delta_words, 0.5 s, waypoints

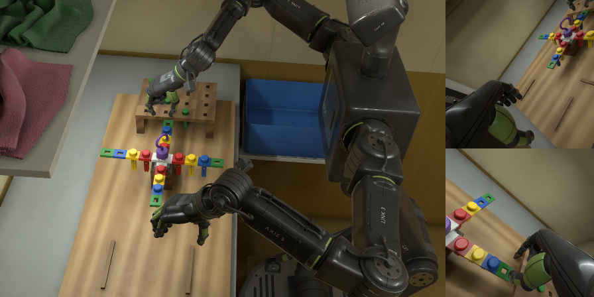R -115 1019 1256, 0 100 4, -100 0 5, 22, tips 15 22 124, 15 72 125, 6 44 68, -10 41 61, -22 40 55. L -27 931 750, 0 100 -2, 89 -1 -46, 66, tips 15 -6 124, 21 -87 125, 4 -87 125, -13 -87 121, -27 -87 110. Base. Camera 1161, 4 67 74, 100 -6 0

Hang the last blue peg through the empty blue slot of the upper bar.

R left 53 down 26 away 142 tipaway 14 cw 11 tipright 2 open 1t500499500i500501500m500500505r500500504l500500504 L right 0 open 1t501500501i500500500m500500500r500500500l500497499 B500500500
